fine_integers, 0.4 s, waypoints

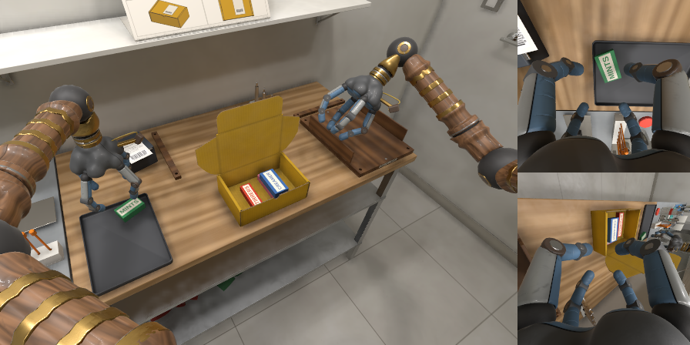R 701 -280 1044, 0 71 -70, 71 50 50, 64, tips 0 -42 179, 42 0 179, 0 42 179, -42 0 178. L 844 380 953, 0 0 -100, -69 -73 0, 103, tips 0 61 179, 61 0 179, 0 -61 179, -61 0 179. Base. Camera 164 308 1607, 60 -36 -72, -49 -87 3
70095,-28048,104357,-10181,-24531,-10217,6400,0,-4156,17855,4182,-7,17864,46,4204,17871,-4209,11,17842,84398,37989,95252,-29176,11630,-20,10291,0,6133,17872,6117,3,17883,-26,-6118,17894,-6120,-17,17884,0,0,0

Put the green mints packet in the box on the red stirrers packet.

70079,-28074,104347,-10180,-24531,-10230,6430,0,-4221,17846,4190,-7,17859,39,4217,17868,-4222,17,17840,83901,37171,95251,-29935,9518,2,10232,0,6135,17870,6121,8,17875,30,-6131,17856,-6137,-1,17885,-7,-2,-2
